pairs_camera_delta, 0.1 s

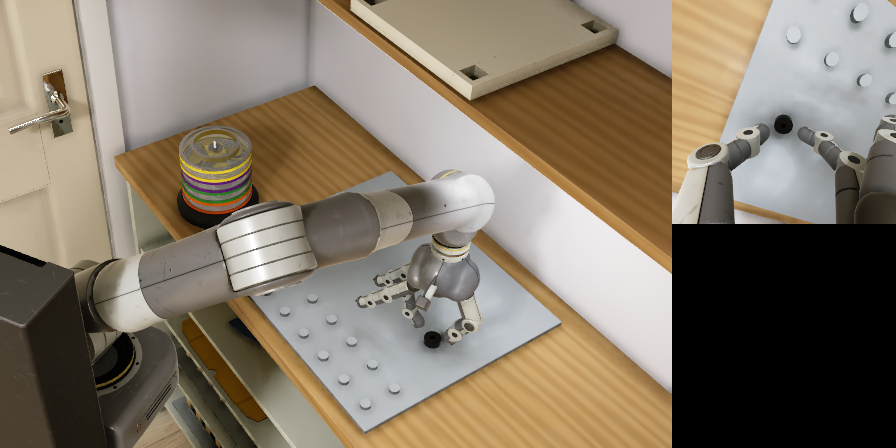R 166 169 1657, -6 73 68, -86 -39 34, 37, tips 0 -32 176, 30 123 159, 0 29 178, -30 122 159. Base. Camera 1283, 4 -74 -67

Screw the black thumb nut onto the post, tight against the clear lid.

position x=-1 y=+11 z=+10 grip=+1 thumb thumb_x=+0 thumb_y=+0 thumb_z=+0 index index_x=+0 index_y=+2 index_z=-2 middle middle_x=+0 middle_y=+0 middle_z=+0 ring ring_x=+0 ring_y=+3 ring_z=-3 | base forward=+0 left=+0 turn_left=+0.0
